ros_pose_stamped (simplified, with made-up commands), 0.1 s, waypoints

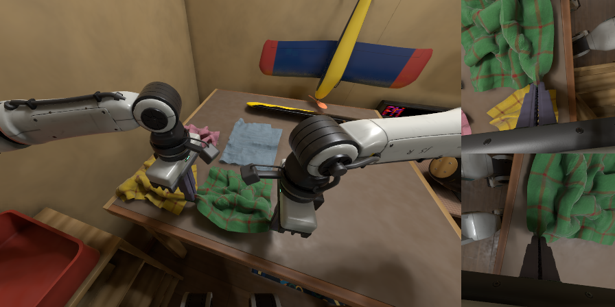R 298 -112 840, 0 0 -100, 98 -20 0, 3. L 370 110 853, 0 -1 -100, -95 30 0, 3. Base. Head 0 45. Camera 151 0 1230, 71 0 -71, 0 -100 0
right_pose: {position: {x: 0.2978, y: -0.1123, z: 0.8400}, orientation: {x: 0.773, y: 0.634, z: 0.003, w: 0.001}}
right_gripper: {position: 0.0025}
left_pose: {position: {x: 0.3699, y: 0.1096, z: 0.8535}, orientation: {x: 0.591, y: -0.807, z: 0.003, w: 0.001}}
left_gripper: {position: 0.0028}
base: {forward: 0.0000, left: 0.0000, turn_left: 0.000}
head: {pan: 0.002, tilt: 0.786}

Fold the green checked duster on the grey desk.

right_pose: {position: {x: 0.3193, y: -0.1301, z: 0.9094}, orientation: {x: 0.787, y: 0.617, z: 0.000, w: 0.004}}
right_gripper: {position: 0.0000}
left_pose: {position: {x: 0.3905, y: 0.0936, z: 0.9123}, orientation: {x: 0.593, y: -0.805, z: 0.004, w: -0.002}}
left_gripper: {position: 0.0053}
head: {pan: 0.005, tilt: 0.785}
